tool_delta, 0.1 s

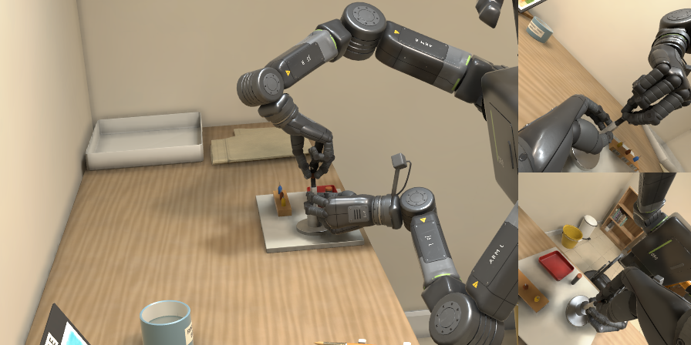R 73 601 1672, 0 100 0, 95 0 30, 1, tips 15 38 125, 24 52 126, 6 55 126, -10 40 66, -21 39 59. L 77 658 1666, -56 9 83, 83 0 56, 6, tips 15 -35 124, 24 -56 126, 5 -57 125, -10 -43 56, -22 -42 51. Base. Camera 741, -2 34 94, 100 6 0

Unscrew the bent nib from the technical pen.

R499501500500500451499t501508497i500499498m500498498r500500497l501500497 L500500500500500500494t502479492i498513495m500509496r500500500l501501501 B500500500
